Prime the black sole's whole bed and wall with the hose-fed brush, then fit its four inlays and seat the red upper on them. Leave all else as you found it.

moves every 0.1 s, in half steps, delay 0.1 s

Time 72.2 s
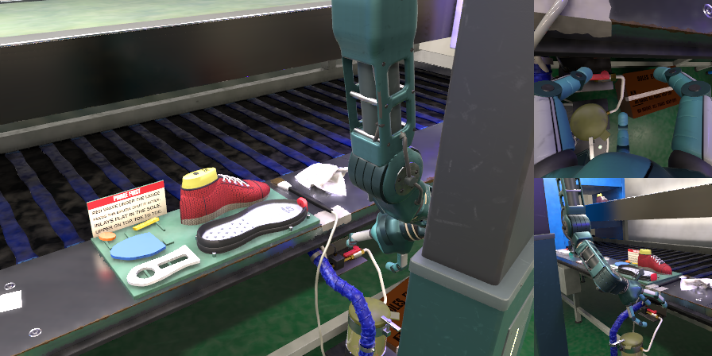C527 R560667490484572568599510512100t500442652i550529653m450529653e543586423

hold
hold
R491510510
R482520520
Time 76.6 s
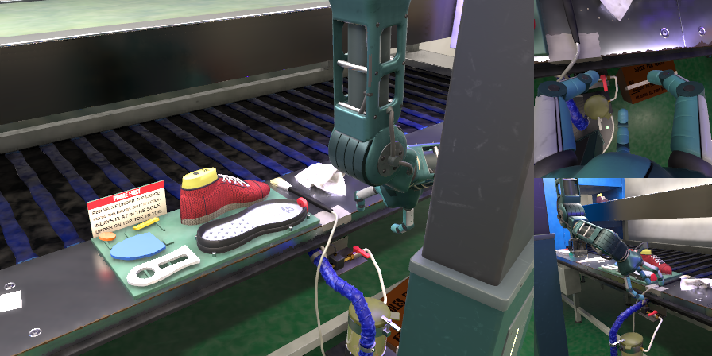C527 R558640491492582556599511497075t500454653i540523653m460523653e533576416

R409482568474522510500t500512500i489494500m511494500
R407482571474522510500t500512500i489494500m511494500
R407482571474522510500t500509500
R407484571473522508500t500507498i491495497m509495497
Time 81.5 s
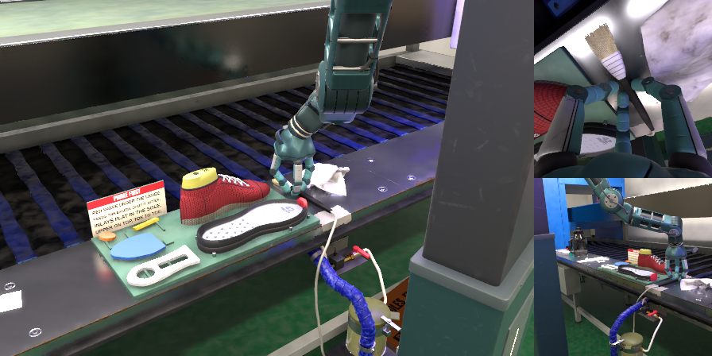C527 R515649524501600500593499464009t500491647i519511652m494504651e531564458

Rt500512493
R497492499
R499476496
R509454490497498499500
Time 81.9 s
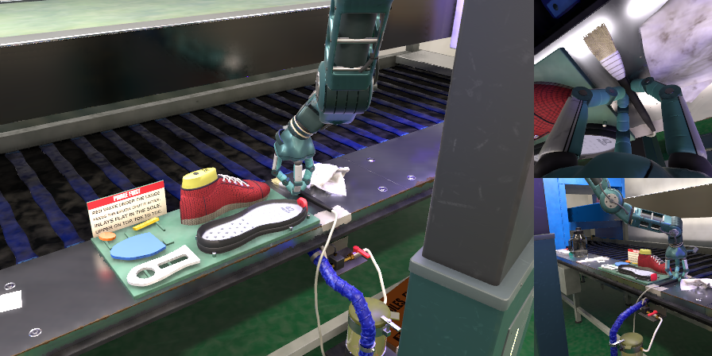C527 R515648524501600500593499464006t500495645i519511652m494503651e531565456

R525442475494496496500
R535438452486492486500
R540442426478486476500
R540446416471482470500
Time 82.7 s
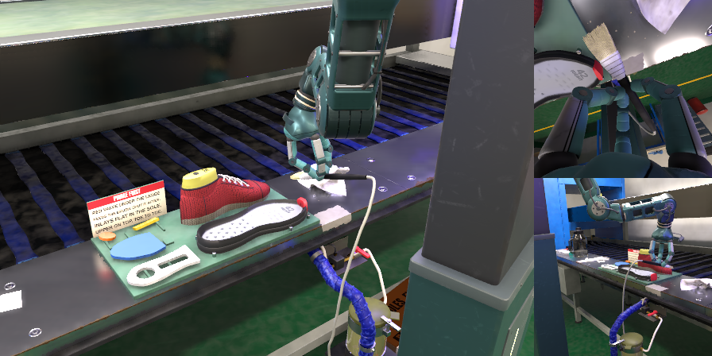C527 R528627498530593478593467487006t500495646i519511652m494503651e529572441

R454518421487470484500
R462518446492478490500
R482510477
hold
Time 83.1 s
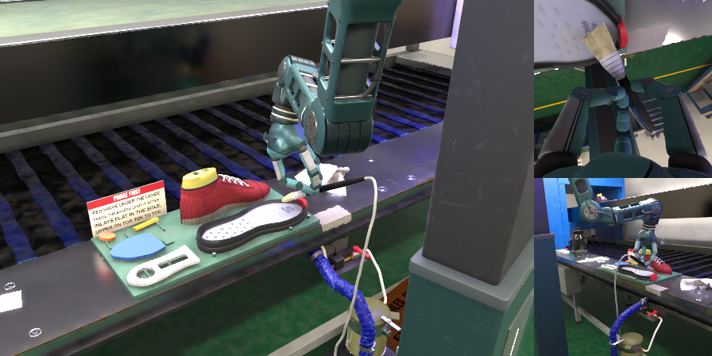C527 R521629484544587477590456506006t500495646i519511652m494503651e526573434

hold
hold
hold
R491512504496500495500
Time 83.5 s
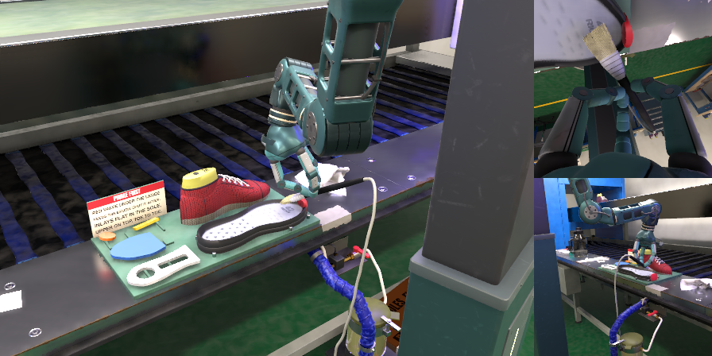C527 R521629484543587477590457506006t500495646i519511652m494503651e526573434

R484526508494502490500
R488526507493512488500
R494516502491524488500
R502504493489538487500
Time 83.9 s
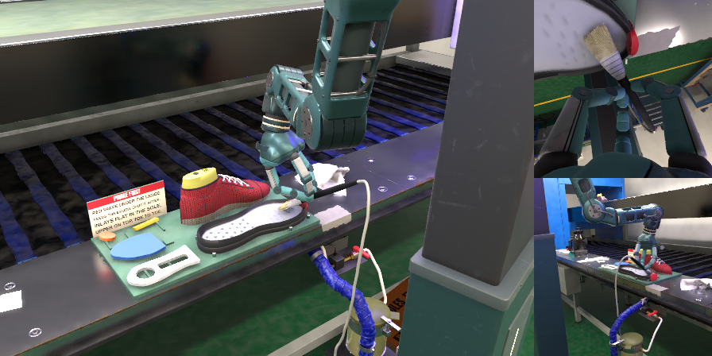C527 R519633485547583472587452504006t500495645i519511652m494503651e524572439

R506496487489546489500
R503494481492550490500
R498496479493548492500
R494498474494546496500
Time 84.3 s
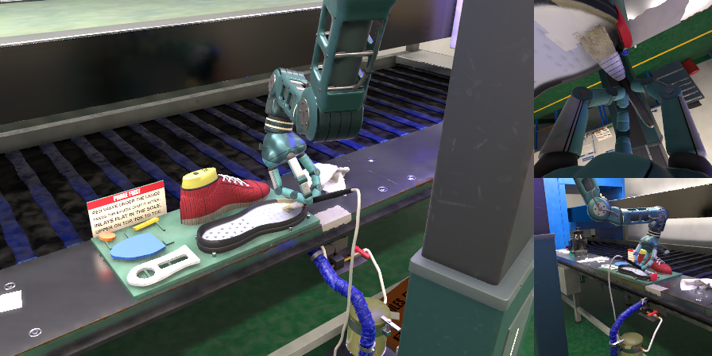C527 R519633482540576450580444479006t500495645i519511652m494503651e524571443

R495498476495540498500
R500498494497512499500
R504500516500478500500
R508502525503456501500
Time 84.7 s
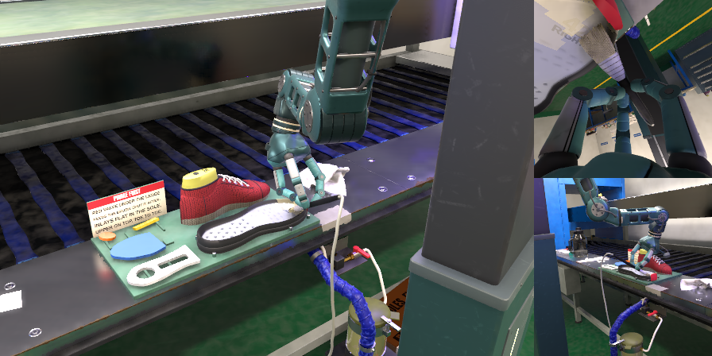C527 R519632479532574441574442467006t500495645i519511651m494503651e525571443

R509504524505448502500
R510504520506446504500
R511504517505446507500
R511504517505446507500
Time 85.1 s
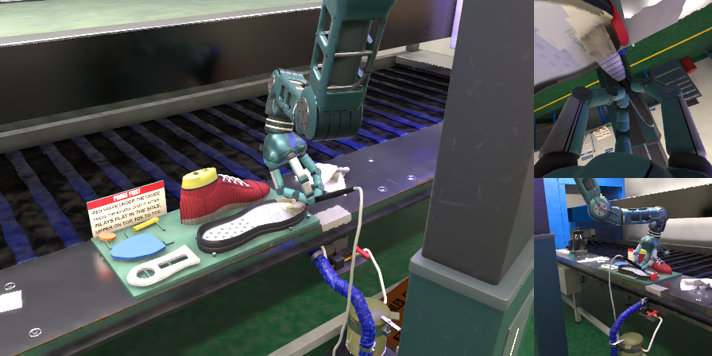C527 R521633484547577457582444490006t500495645i519511651m494503651e524571443

R509504518505446507500
R502504523504446505500
R499502526501446504500
R493502526500446504500
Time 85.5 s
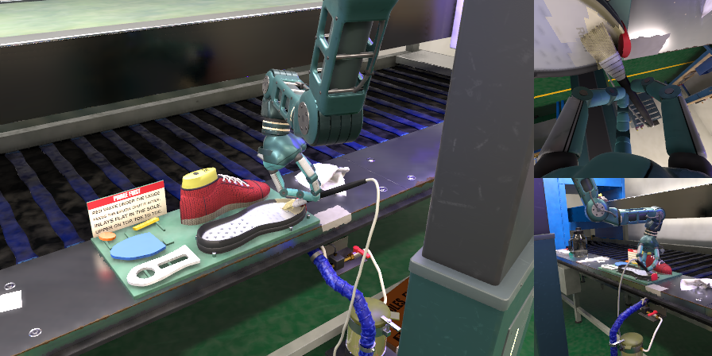C527 R523634489557581483582448525006t500495645i519511652m494503651e523571441

R489502526500446504500
R481502523501446504500
R473502519501446504500
R462502513499448503500
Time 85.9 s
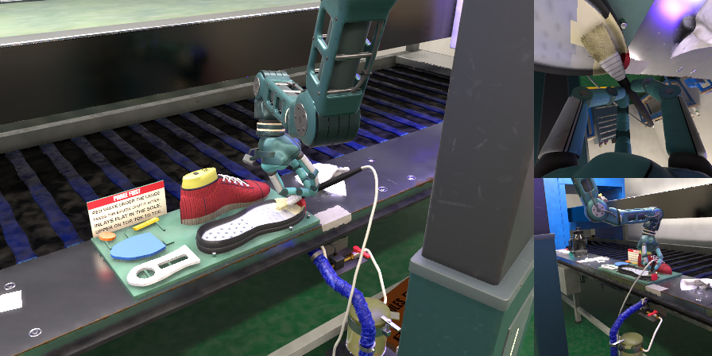C527 R521634494557582503570450551006t500495645i519511651m494503651e522572440

R456502509500452500500
R454500499501458497500
R454498488501462497500
R455498479500468496500
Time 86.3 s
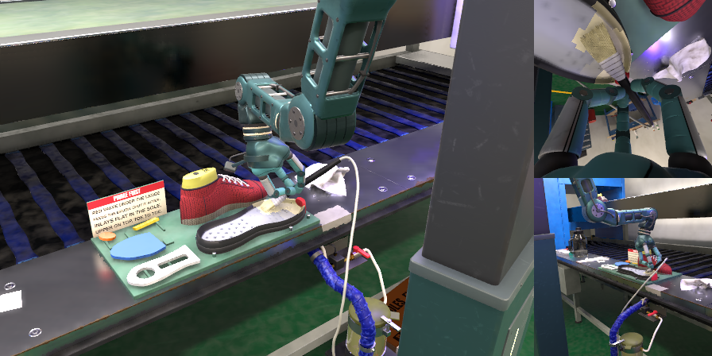C527 R512635497552583522548450572006t500495645i519511652m494503651e519572438

R459498473502474495500
R460498469503478497500
R459498467503482497500
R458498465503488497500
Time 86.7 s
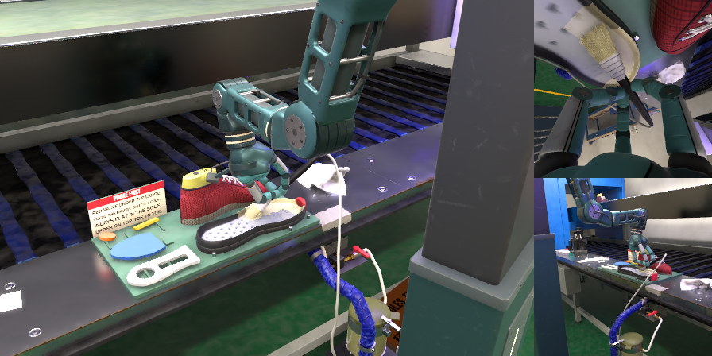C527 R503634492548581534531448580006t500495645i519511652m494503651e518573433

R458498465503494497500
R456498466500496496500
R456500466500498496500
R457498467501500497500
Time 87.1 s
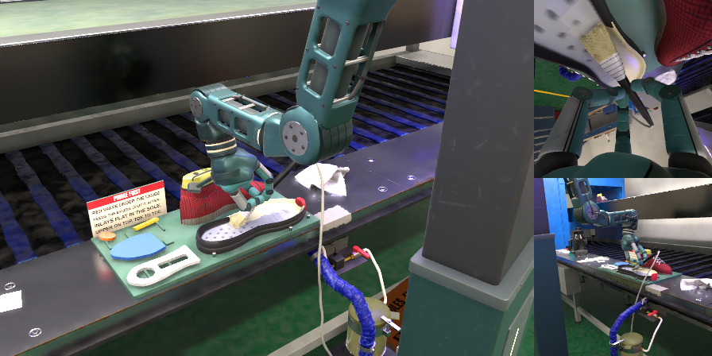C527 R493633484549579538524446581006t500495645i519511651m494503651e515573429

R458498469503500497500
R462498468503500497500
R466498468503500497500
R473498470501500497500
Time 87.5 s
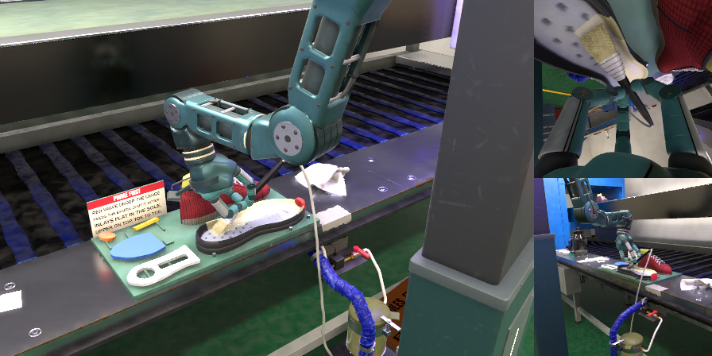C527 R486633478550577540523444580006t500495645i519511651m494503651e513573429

R480500471501500497500
R489500472
R496500474
R497502482
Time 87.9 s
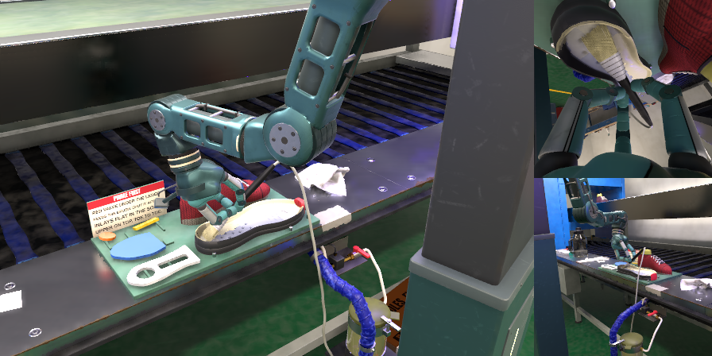C527 R482633472552575541522442579006t500495645i519511652m494503651e511573427

hold
R500500500
hold
hold
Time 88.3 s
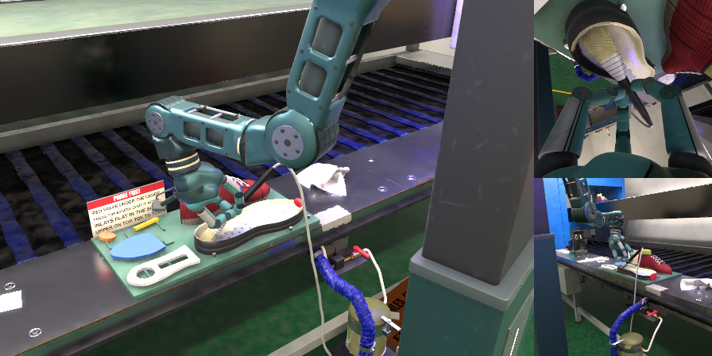C527 R481633470551576541522443579006t500495645i519511652m494503651e512573426

R514500509500502500500
R529502519501504502500
R540504530500504504500
R545502538498504505500
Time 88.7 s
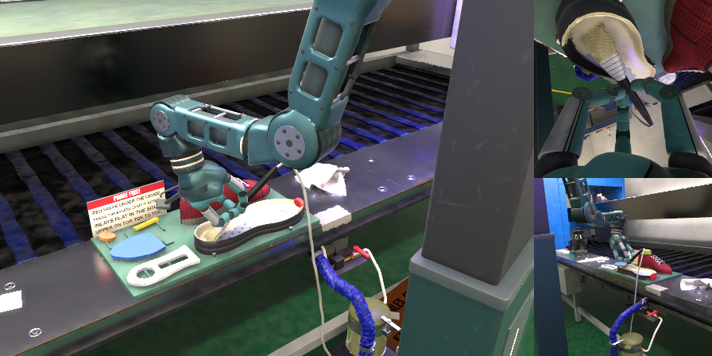C527 R484633472551576540524443579006t500495645i519511652m494503651e513573426

R551502542498506505500
R555504541497506503500
R555504541499506503500
R555502541499508503500
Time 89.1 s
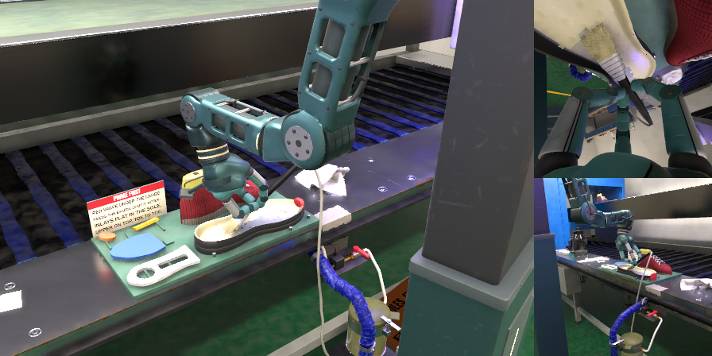C527 R494634480550579536529446579006t500495645i519511652m494503651e518574427

R557502540499510503500
R558500538499510503500
R559500535499512503500
R560500532500516500500
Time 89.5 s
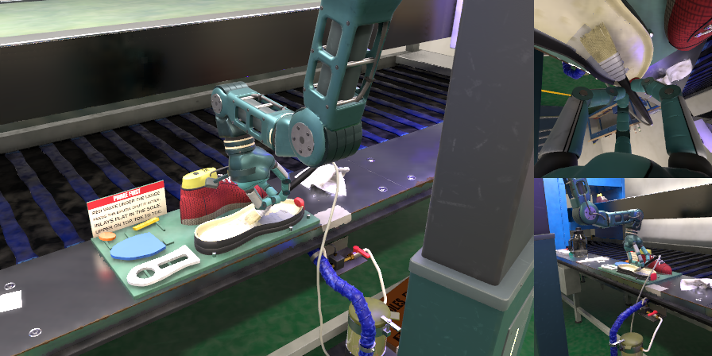C527 R507634489550581531536448577006t500495645i519511652m494503651e521574430

R558498527501518497500
R555498519502516495500
R549496511503512492500
R542496503505506490500
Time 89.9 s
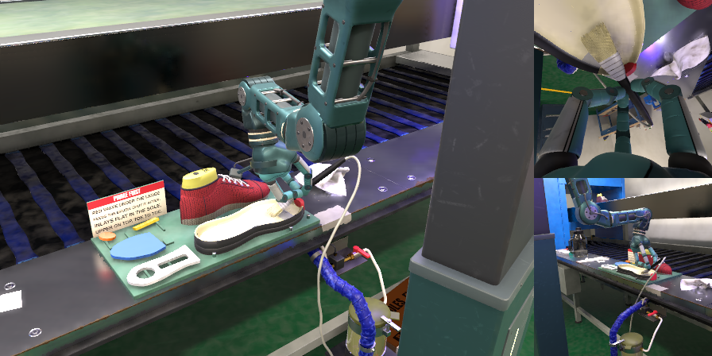C527 R520634494554580525545447572006t500495645i519511652m494503651e523574432

R523496493503492492500m530483474
R504500488503478497500
R483502483500474500500
R467502483499476503500
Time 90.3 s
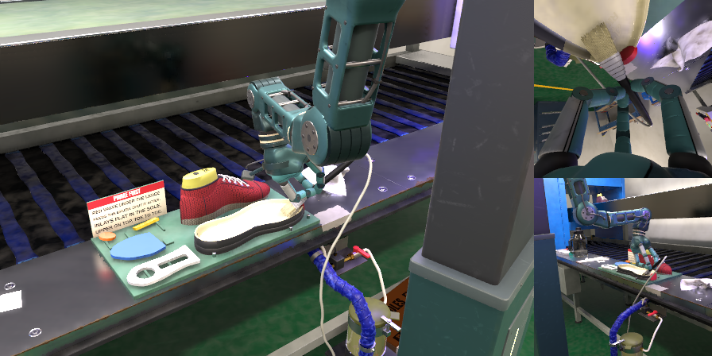C527 R524633493556578530539444573006t500495645i519511652m494503651e525575428

R459502484499482503500
R456502485498486501500
R456502487500490500500
R456500487500492500500
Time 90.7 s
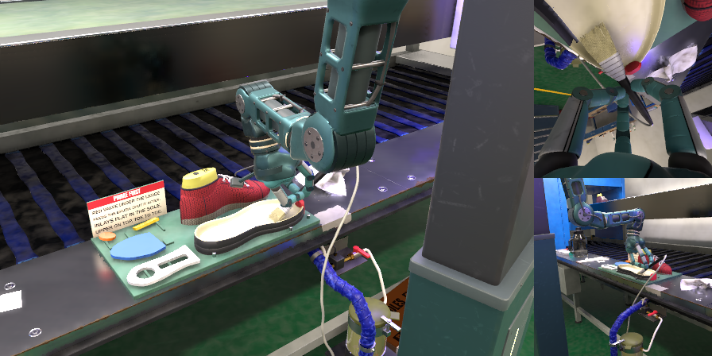C527 R516634490550579537529445579005t500495645i519511652m494503651e525575425

R456500485
R457500483
R459500477
R462500474
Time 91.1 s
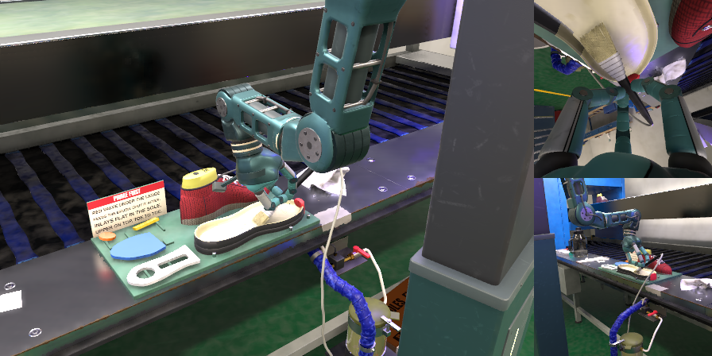C527 R507634487549578538526445579005t500495645i519511652m494503651e522575425

R463502471
R465502471
R467500470
R466498468
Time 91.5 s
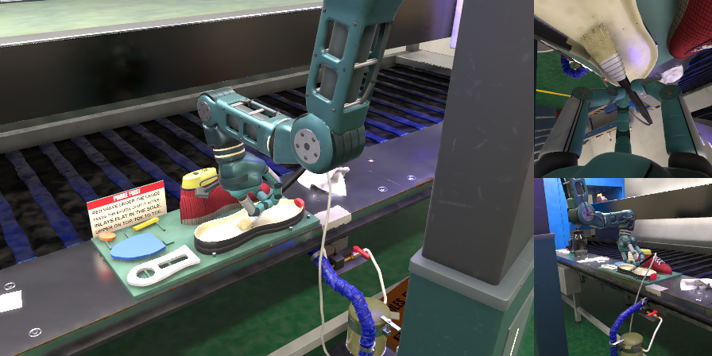C527 R499634481549578538526445579005t500495645i519511652m494503651e521575425

R466498468501500497500
R467498470
R468498472503500497500
R466498473503500497500
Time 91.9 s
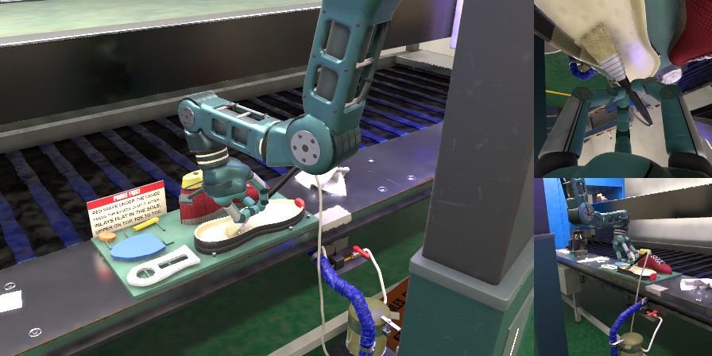C527 R492633474550578539525444579005t500495645i519511652m494503651e519575424

R466498479500500496500
R468498485501500497500
R471500492501500497500
R476500499
